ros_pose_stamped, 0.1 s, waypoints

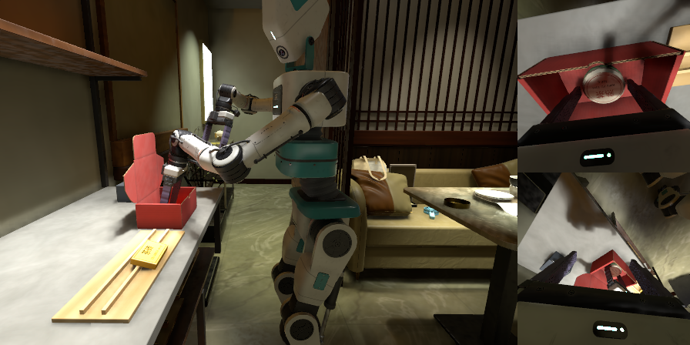R 393 -180 217, 28 20 -94, -59 81 0, 128. L 539 24 34, 26 -3 -97, 10 100 0, 111. Base. Camera 303 1023 373, -9 -97 -21, -100 9 1
right_pose: {position: {x: 0.3930, y: -0.1798, z: 0.2172}, orientation: {x: -0.306, y: 0.936, z: 0.054, w: 0.165}}
right_gripper: {position: 0.1280}
left_pose: {position: {x: 0.5391, y: 0.0239, z: 0.0340}, orientation: {x: 0.048, y: 0.990, z: -0.007, w: 0.129}}
left_gripper: {position: 0.1113}
base: {forward: 0.0000, left: 0.0000, turn_left: 0.000}

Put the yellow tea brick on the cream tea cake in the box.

right_pose: {position: {x: 0.3930, y: -0.1797, z: 0.2171}, orientation: {x: -0.305, y: 0.937, z: 0.053, w: 0.165}}
left_pose: {position: {x: 0.5299, y: 0.0267, z: 0.0761}, orientation: {x: 0.048, y: 0.990, z: -0.008, w: 0.132}}
